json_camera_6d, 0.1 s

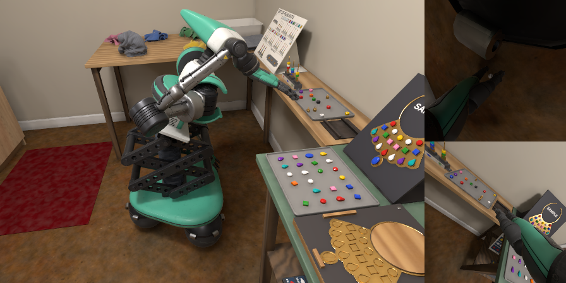R 177 -131 939, 4 83 56, 99 -10 9, 30, tips 55 104 74, 27 143 97, 5 153 102, -18 145 97, -40 123 85. L -54 153 2043, -37 15 92, -69 -70 -17, 49, tips 69 -87 87, 35 -146 93, 6 -157 97, -23 -148 93, -49 -124 82. Base. Camera 1334, -4 -84 -55
{"right": {"position": [0.177, -0.131, 0.939], "rotation": [-0.131, -0.547, 0.827, 0.991, -0.104, 0.088], "gripper": 0.030, "thumb": [0.055, 0.104, 0.074], "index": [0.027, 0.143, 0.097], "middle": [0.005, 0.153, 0.102], "ring": [-0.018, 0.145, 0.097], "little": [-0.040, 0.123, 0.085]}, "left": {"position": [-0.054, 0.153, 2.043], "rotation": [-0.618, 0.697, -0.363, -0.693, -0.702, -0.167], "gripper": 0.049, "thumb": [0.069, -0.087, 0.087], "index": [0.035, -0.146, 0.093], "middle": [0.006, -0.157, 0.097], "ring": [-0.023, -0.148, 0.093], "little": [-0.049, -0.124, 0.082]}, "base": [0.000, 0.000, 0.000]}

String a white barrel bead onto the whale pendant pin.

{"right": {"position": [0.177, -0.131, 0.939], "rotation": [-0.131, -0.547, 0.827, 0.991, -0.104, 0.088], "gripper": 0.029, "thumb": [0.055, 0.104, 0.074], "index": [0.027, 0.143, 0.097], "middle": [0.005, 0.153, 0.101], "ring": [-0.018, 0.144, 0.098], "little": [-0.040, 0.123, 0.085]}, "left": {"position": [-0.053, 0.154, 2.046], "rotation": [-0.636, 0.688, -0.349, -0.686, -0.712, -0.153], "gripper": 0.050, "thumb": [0.070, -0.087, 0.086], "index": [0.034, -0.146, 0.093], "middle": [0.006, -0.157, 0.098], "ring": [-0.023, -0.148, 0.093], "little": [-0.049, -0.124, 0.081]}, "base": [0.000, 0.000, 0.000]}
